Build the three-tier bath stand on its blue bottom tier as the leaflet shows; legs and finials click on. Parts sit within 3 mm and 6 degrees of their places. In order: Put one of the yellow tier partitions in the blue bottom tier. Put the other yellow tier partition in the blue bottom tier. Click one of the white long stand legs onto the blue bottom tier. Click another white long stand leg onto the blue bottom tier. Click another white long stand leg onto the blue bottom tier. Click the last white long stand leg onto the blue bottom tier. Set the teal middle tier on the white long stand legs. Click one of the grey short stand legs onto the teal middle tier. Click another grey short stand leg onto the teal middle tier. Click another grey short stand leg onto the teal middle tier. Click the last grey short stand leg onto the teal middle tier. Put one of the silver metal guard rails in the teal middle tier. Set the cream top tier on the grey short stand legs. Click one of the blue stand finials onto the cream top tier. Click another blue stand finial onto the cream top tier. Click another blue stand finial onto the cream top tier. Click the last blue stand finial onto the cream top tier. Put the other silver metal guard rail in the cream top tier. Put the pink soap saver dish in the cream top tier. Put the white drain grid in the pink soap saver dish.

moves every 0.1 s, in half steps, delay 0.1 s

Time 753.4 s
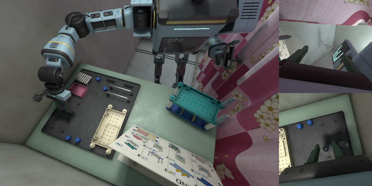C563 R393661308487591460405500533039e414609407 L614626367475419447510443582110e630670475

R506534504499502503500
R506552504
R503560503
R500552500
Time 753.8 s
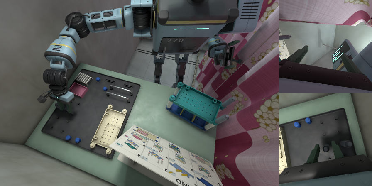C563 R394669309485590460406500534039e414610407 L614626368475419447510443582110e630670475

R500534500
R500516500
hold
hold
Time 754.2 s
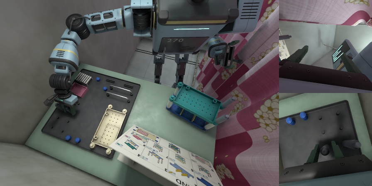C563 R394676309485590460406500534039e414611406 L614626368475419447510443582110e630670475

R500500500500500500460
hold
hold
hold
hold
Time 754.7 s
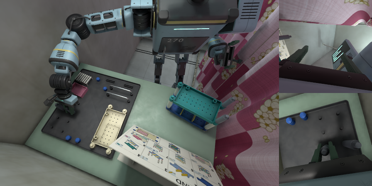C563 R394676309485590460406500534021e414611406 L614626367475419447510443582110e630670475

hold
R503486501
R506472500
R523462501
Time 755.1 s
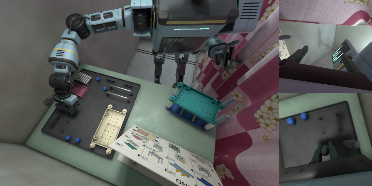C563 R395673309485590460406500534021e414610407 L614626367475419447510443582110e630670475

R545458502
R573462503
R592470505
R603474505501498497500
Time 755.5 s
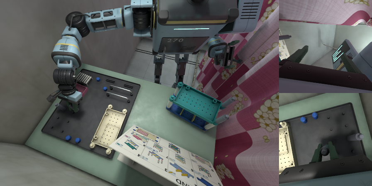C563 R409665310485590460406499534021e414610410 L614626367475419447510443582110e630670475

R605474505
R607474504
R607472504
R605472505
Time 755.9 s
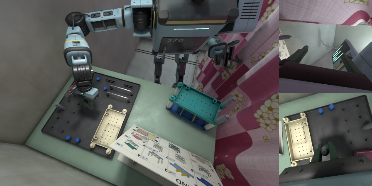C563 R432659311486591460406500533021e414609407 L614626367475419447510443582110e630670475

R605472505e506488462
R605474505e510482454
R605472505
R606474507
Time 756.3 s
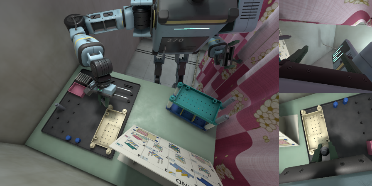C563 R455653313486590460406500533021e416606397 L614626367475419447510443582110e630670475

R605472505
R605472505
R605472505e538474424
R605472505e545470421
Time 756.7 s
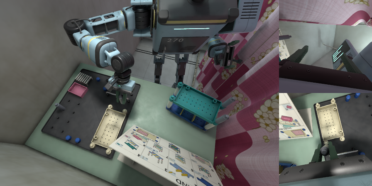C563 R477647314486591460406500533021e422602382 L614626367475419447510443582110e630670475

R605472505e552470421
R605474505e557470424
R605472505
R605472505500498500500
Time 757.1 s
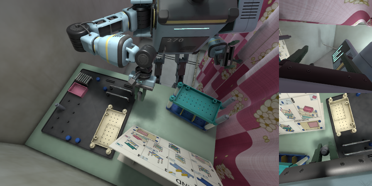C563 R500641316486591460406500533021e435596365 L614626367475419447510443582110e630670475

R605472505
R606472507
R603474505e587470445
R588482504e578474457
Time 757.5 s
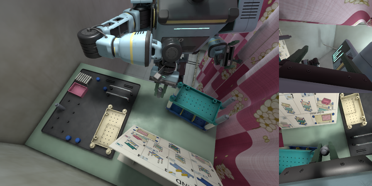C563 R523635317486591460405499532021e454590351 L614626367475419447510443582110e630670475

R569490504e562484471
R547498503
R530502502
R515504499
